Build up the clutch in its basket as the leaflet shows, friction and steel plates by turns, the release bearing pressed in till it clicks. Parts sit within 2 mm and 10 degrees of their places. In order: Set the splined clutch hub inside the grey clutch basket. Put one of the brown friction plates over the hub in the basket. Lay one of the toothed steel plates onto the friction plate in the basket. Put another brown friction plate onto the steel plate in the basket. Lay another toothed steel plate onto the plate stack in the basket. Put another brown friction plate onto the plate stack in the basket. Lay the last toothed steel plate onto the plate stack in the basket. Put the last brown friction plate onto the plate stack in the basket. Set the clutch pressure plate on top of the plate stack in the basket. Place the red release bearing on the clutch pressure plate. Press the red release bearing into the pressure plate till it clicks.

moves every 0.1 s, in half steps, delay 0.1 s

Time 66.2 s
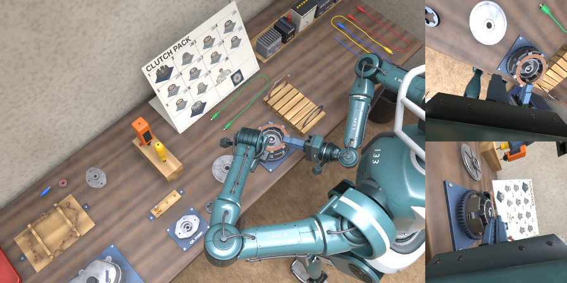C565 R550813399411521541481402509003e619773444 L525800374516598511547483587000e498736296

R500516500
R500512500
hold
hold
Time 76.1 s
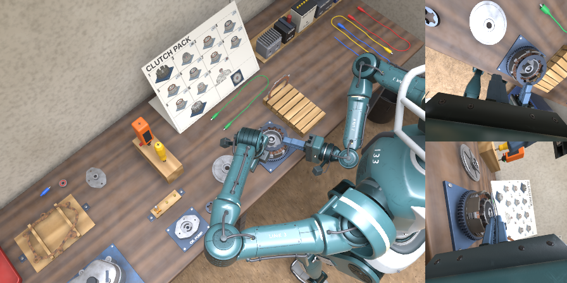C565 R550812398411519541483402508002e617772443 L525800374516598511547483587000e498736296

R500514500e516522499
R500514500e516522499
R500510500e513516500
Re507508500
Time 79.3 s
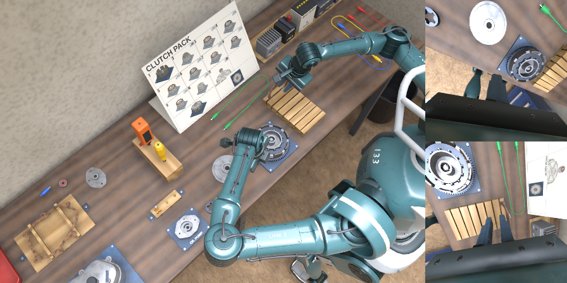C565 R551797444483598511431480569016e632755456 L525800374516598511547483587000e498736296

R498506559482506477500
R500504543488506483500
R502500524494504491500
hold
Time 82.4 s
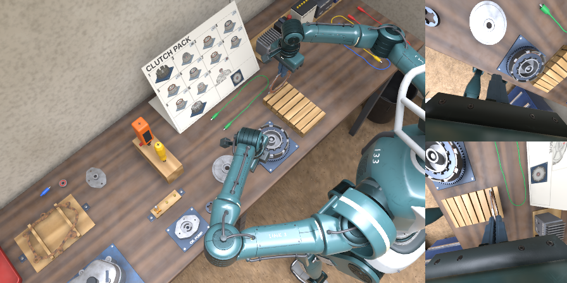C565 R551796455500600500432499574003e626751454 L525800374516598511547483587000e498736296

R472472471
R452458451503498502500
R440456437505498506500
R436468429509496512500
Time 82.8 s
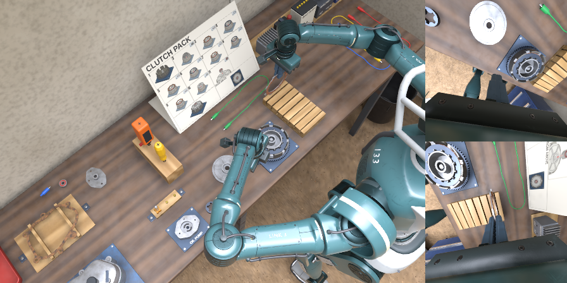C565 R546792450499600501432499573003e620749451 L525800374516598511547483587000e498736296

R441482426512496517500
R461496428518494523500e490500493
R485504436520492527500
R508510446520492530500
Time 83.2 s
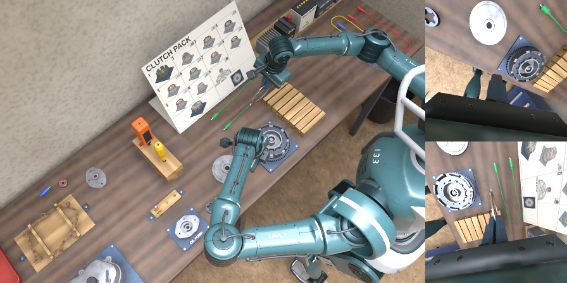C565 R534787435488599510431484570003e612747446 L525800374516598511547483587000e498736296

R521516448520492530500
R526518449521492528500
R524518451521490528500
R524520451521490528500
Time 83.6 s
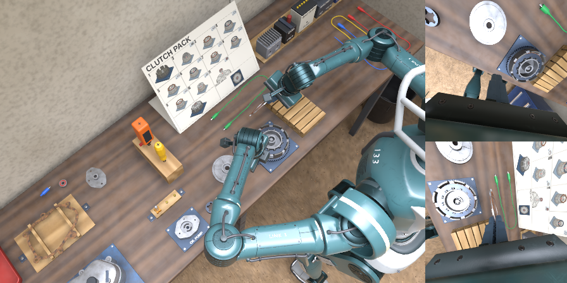C565 R537790424466591524433458562003e619751450 L525800374516598511547483587000e498736296

R526522452523492530500
R524522451523492530500
R523520452521492528500
R522522454521490528500
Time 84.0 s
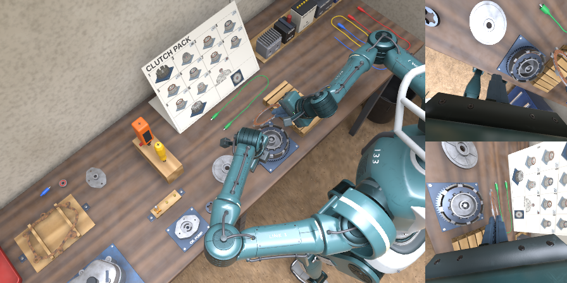C565 R542794413445576535441435549003e622756451 L525800374516598511547483587000e498736296

R521524456522490531500
R521524456522492531500
R520524457523492530500
R515530466523492530500
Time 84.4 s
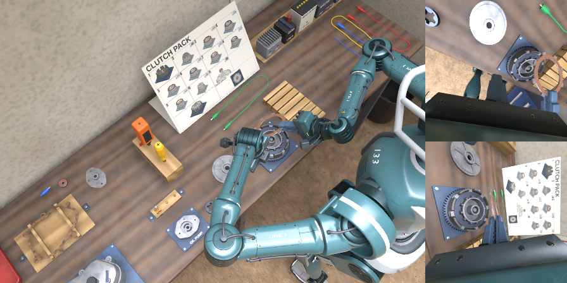C565 R547798404428556540454418534003e620763448 L525800374516598511547483587000e498736296

R512538477522492531500e492532481
R507546490522492531500e496530485
R505548496521492528500
R503542500518492523500e513538490
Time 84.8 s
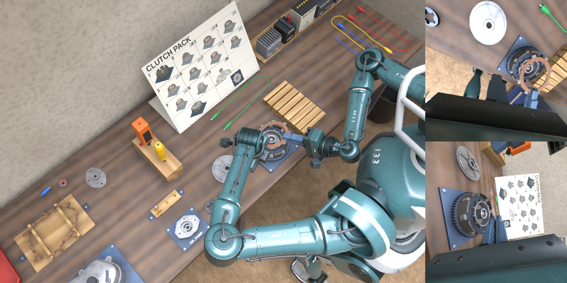C565 R550806398415532543473405517003e618770444 L525800374516598511547483587000e498736296

R502530501514494518500e522540491
R502516501e518528496
hold
R500500500500500500500
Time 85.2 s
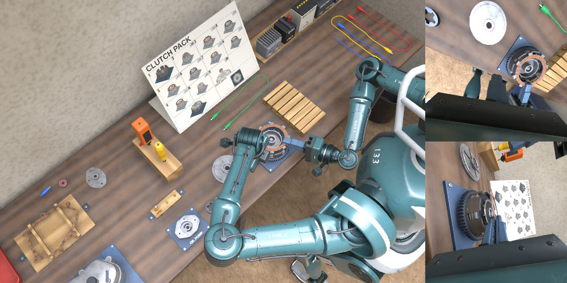C565 R550813398411516542485401506003e621777443 L525800374516598511547483587000e498736296

hold
hold
R499502502
R499504502500498500500
R498508503
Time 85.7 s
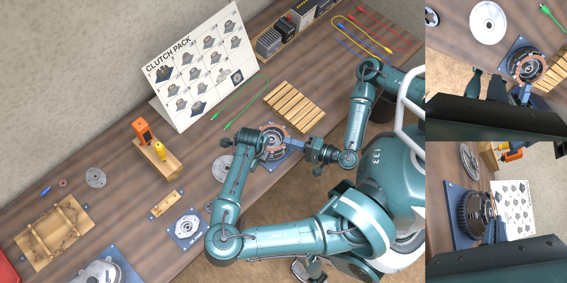C565 R550813398411516542485401506003e621777443 L525800374516598511547483587000e498736296

R499510504
R500512503
R500510500500498500500
hold
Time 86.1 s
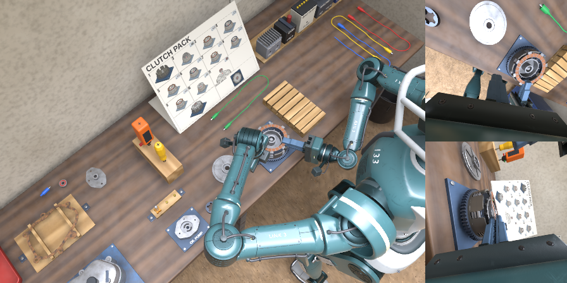C565 R550815399410516541485401506003e622778443 L525800374516598511547483587000e498736296

R500502500500500500500
hold
hold
R500500500500500500510
R500500500500500500506
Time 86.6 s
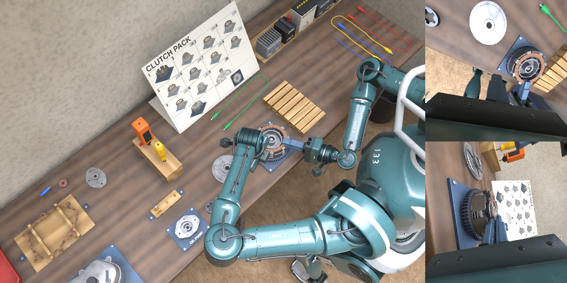C565 R550815399410516540485401506003e622778443 L525800374516598511547483587000e498736296

hold
hold
R507500498
R518498493e520518500
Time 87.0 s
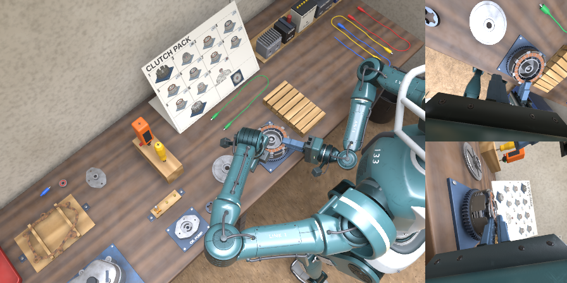C565 R550815399410516540485401506007e622778443 L525800374516598511547483587000e498736296

R526490489496502495533e528522503
R529478492490504487500
R526466495484506478500
R519458502480508473500
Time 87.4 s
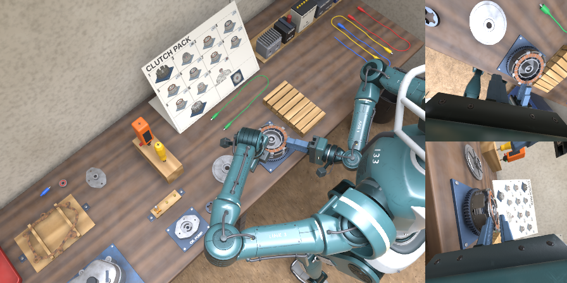C565 R554813397411521541481402509021e626780444 L525800374516598511547483587000e498736296

R514454505479508472500
R515456506477510470500
R519464512478510469500
R524474521478508469500e513474520
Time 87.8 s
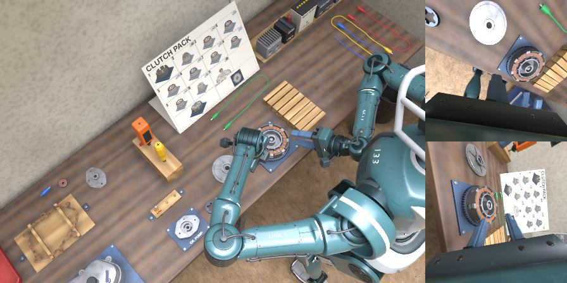C565 R558804398421545541463411526040e627776446 L525800374516598511547483587000e498736296

R529486532477508470500e528472526
R531494538477508470500
R533498542478510469500
R535498544478510469500
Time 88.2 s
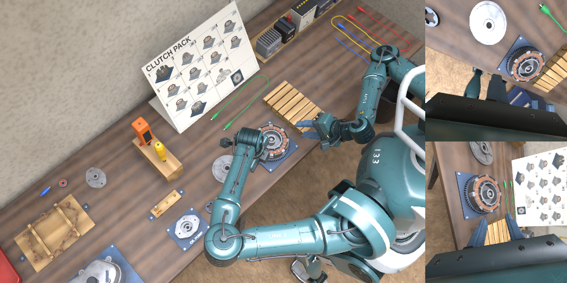C565 R564801404436567536447426542040e632771451 L525800374516598511547483587000e498736296

R533498542478510469500
R534498541478508469500
R534496541477508470500
R536496542477510470500
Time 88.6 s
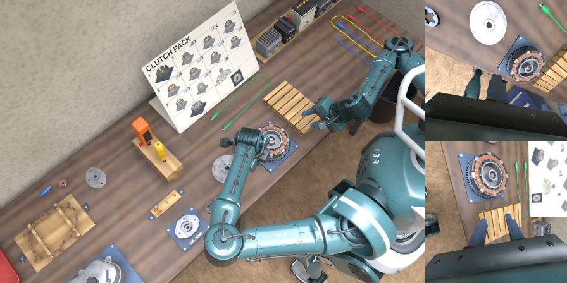C565 R571800413455585528435448556040e641767456 L525800374516598511547483587000e498736296

R536496542477510468500
R536496539477510468500
R536494539478508469500
R536492539478508469500
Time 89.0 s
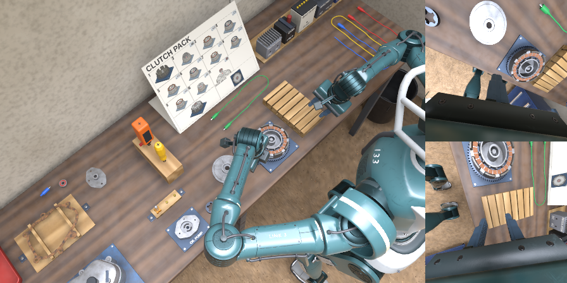C565 R578799422477596515431473567040e648763458 L525800374516598511547483587000e498736296

R531494536480508473500e515476506
R524496528486508479500e514470508
R515496516491504486500e510474507
R507498508
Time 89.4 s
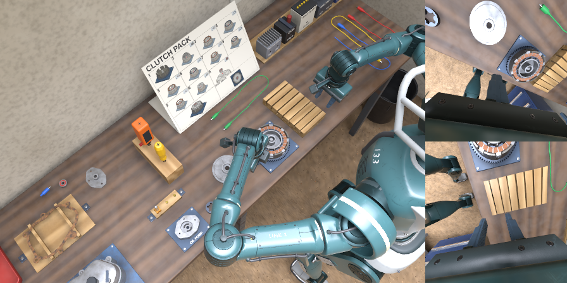C565 R585798429497600502432496573040e653758460 L525800374516598511547483587000e498736296

hold
hold
hold
L486510505498502503540
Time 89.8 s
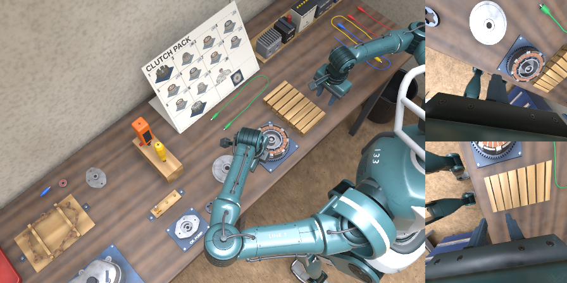C565 R586798430500600500432500574040e653757460 L525800374516598511547483587000e498736296

L467522510495504506540
L444540518493504510540
L428552523492504511537
L419558524491506516500
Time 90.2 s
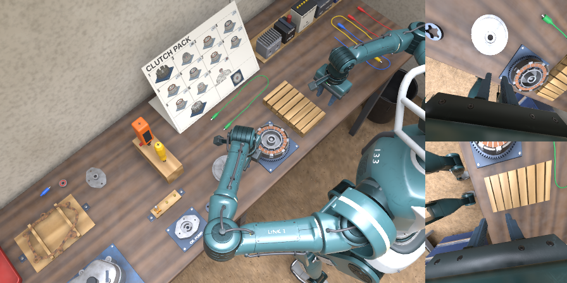C565 R586798430500600500432499573040e653757460 L517806376511599507550489586026e497737299

L420556523491506516500
L437544518493504512500e500506537
L455530514496502509500
L477514508498502506500
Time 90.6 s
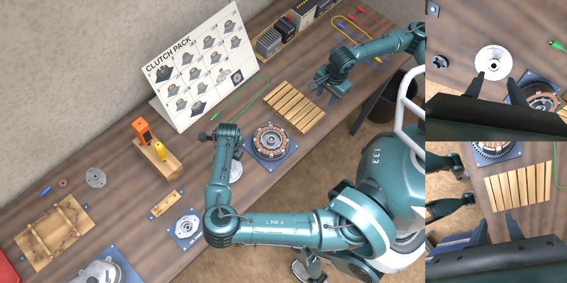C565 R586798430500600500432500573040e653757460 L502816380502600500553498585050e497740308

hold
hold
L500500500
hold
L500510500
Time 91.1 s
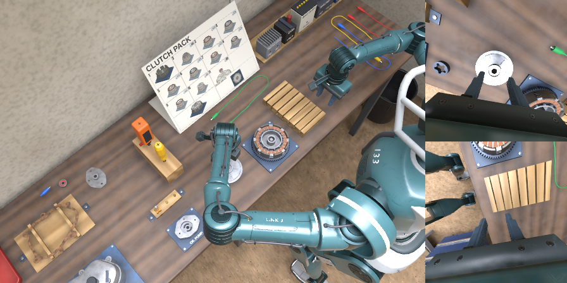C565 R586798430500600500432499573040e653757460 L501817381500600500554500584050e497740310

L501520496
L502536494
L500544493502498501500
L501542496
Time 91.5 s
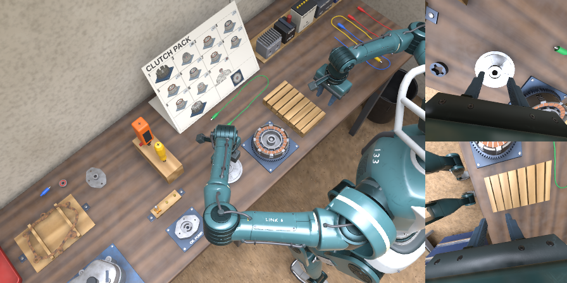C565 R586798430500600500432499573040e653757460 L501821380500600500554500584050e497742310

L500532497
L500522500
L500514500
L500506500
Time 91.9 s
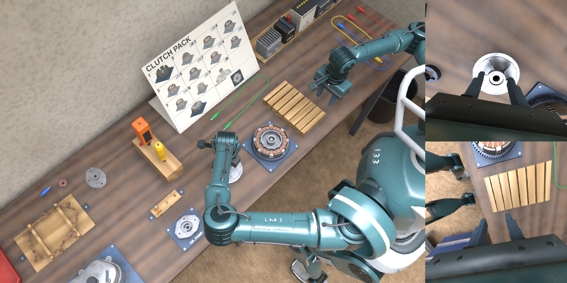C565 R586798430500600500432499573040e653757460 L501829380500600500553500585050e497745310

hold
L500500500500500500460
L500500500500500500460
L500500500500500500460
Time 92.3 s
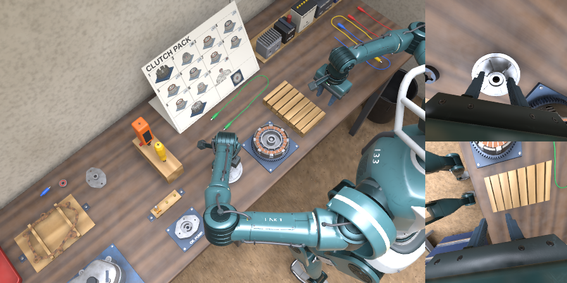C565 R586798430500600500432499573040e653757460 L501829380500600500553500585045e497745310

L500500500500500500490
L500498500500500500490
L500480500500500500490
L500458500
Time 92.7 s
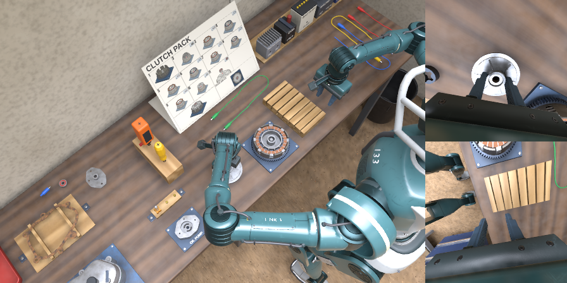C565 R586798430500600500432500573040e653757460 L501829380500600500553500585040e497745310

L500444500
L500448500e500474493
L500468500
hold
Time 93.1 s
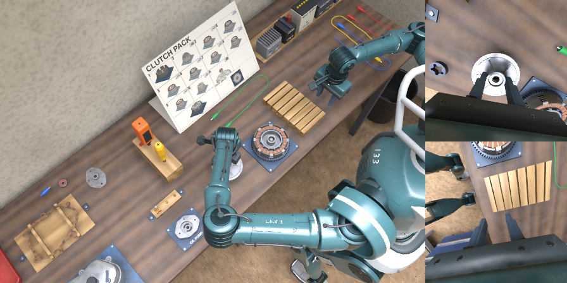C565 R586798430500600500432500573040e653757460 L501820379500600500553500585040e497741308

hold
L500498500
L503496502
L516484509500504500500
